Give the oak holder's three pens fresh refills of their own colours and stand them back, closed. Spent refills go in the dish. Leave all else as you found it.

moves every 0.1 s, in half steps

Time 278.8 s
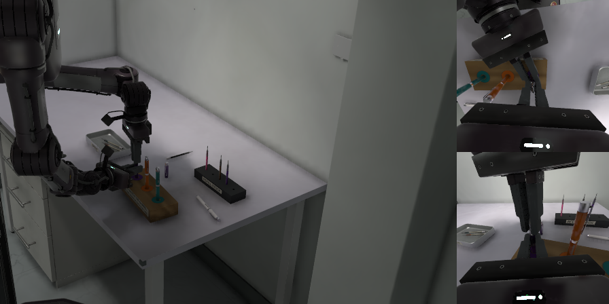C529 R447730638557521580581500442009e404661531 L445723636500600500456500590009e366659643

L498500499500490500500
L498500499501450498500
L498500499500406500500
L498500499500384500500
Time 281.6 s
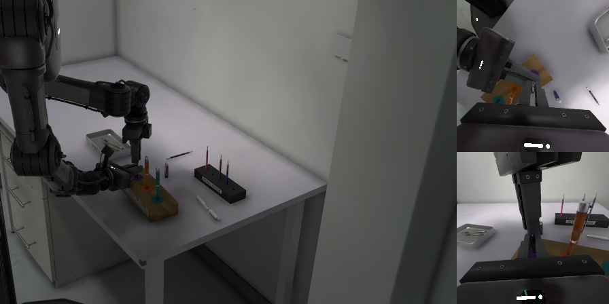C529 R447730638557521580581499442009e404661530 L445723636500600500506500600009e365659635

L498500499500392500500e504502495
L498500499500434500500
L498500499500476500500
hold
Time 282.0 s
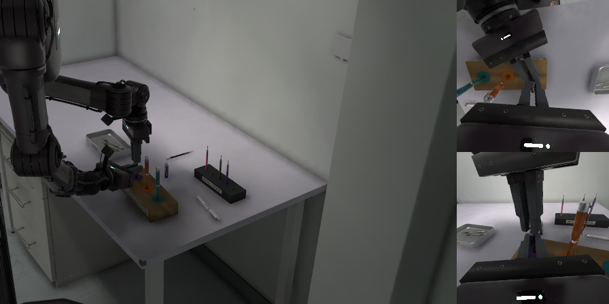C529 R447730638557521580581500442009e404661530 L445723636500600499455500590009e366660634

hold
L498500499500502500510
L498500499500502500507
hold
hold
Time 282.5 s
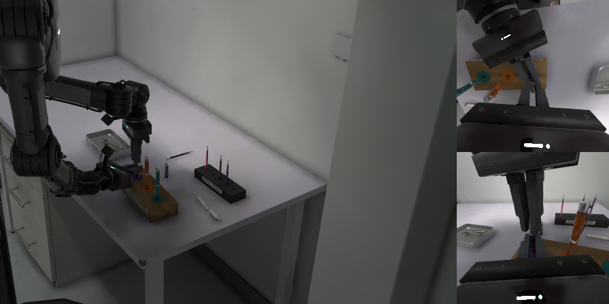C529 R447730638557521580581499442009e404661530 L445723636500600499456500590017e366660634

hold
hold
L501498498501526498500
L501498498501574498500
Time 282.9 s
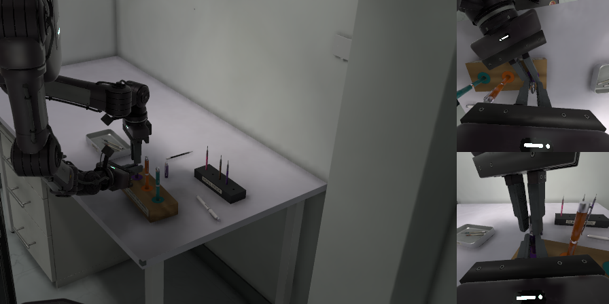C529 R447730638557521580581500442009e404661530 L445723636500600499463501593016e365659634

L498500499502608501500
L496500499502616501500
L498498499500618500500
L498498499498618499500
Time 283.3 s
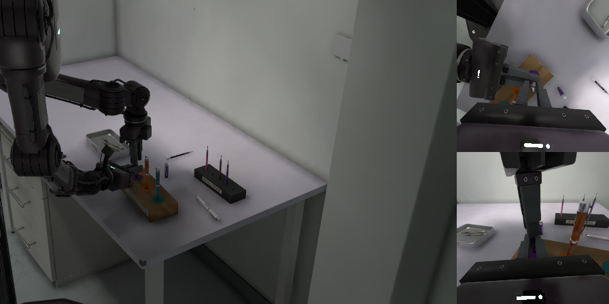C529 R447730638557521580581500442009e404661530 L445724636500600500546500589016e360659638

L498498499498618499500
L499498497500616500500
L499500497501616498500
L499500497498618499500
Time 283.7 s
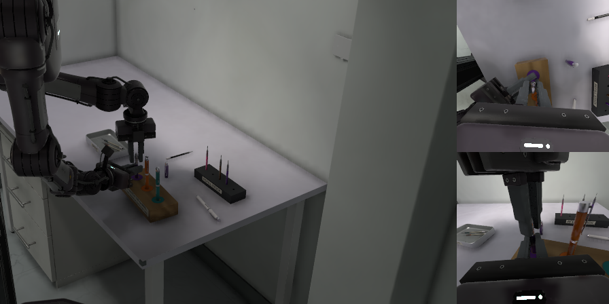C529 R447730638557521580581500442009e404661530 L445724636500600500598500520016e356657639

L498498499500618500500
L500498500500618500500
L499498497500618500500
L499498497500616500500
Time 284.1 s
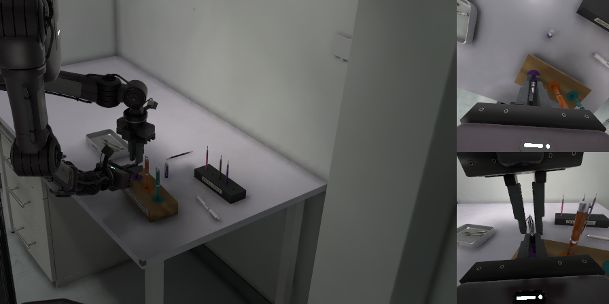C529 R447730638557521580581500442009e404661530 L445724636500600500576500435016e355657639

L498500499500616500500
L499500497500618500500
L499498497500618500500
L501498498500618500500
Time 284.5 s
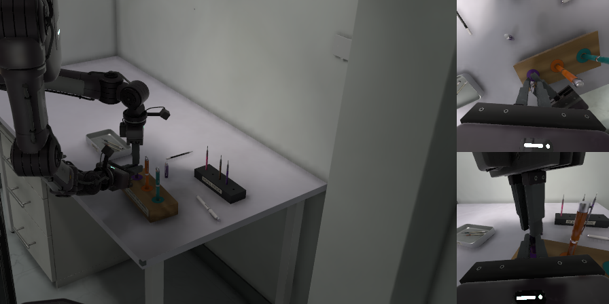C529 R447730638557521580581500442009e404661530 L445724636500600500498500400016e356657640

L499498497500616500500e523506500
L498500499500616500500
L498500499500618500500
L499500497500618500500
